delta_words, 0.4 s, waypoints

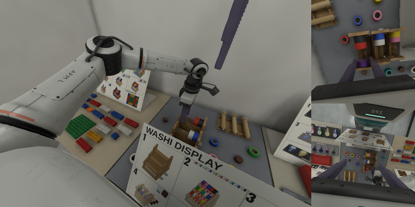R 178 60 160, 0 100 0, -86 0 51, 128. L 154 399 381, 2 100 3, -52 4 -86, 50. Base. Camera 514, 0 63 77, 100 0 0

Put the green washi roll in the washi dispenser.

R right 52 down 65 away 13 tipaway 7 ccw 5 tipright 1 close 54 L left 36 up 55 away 11 B500500500
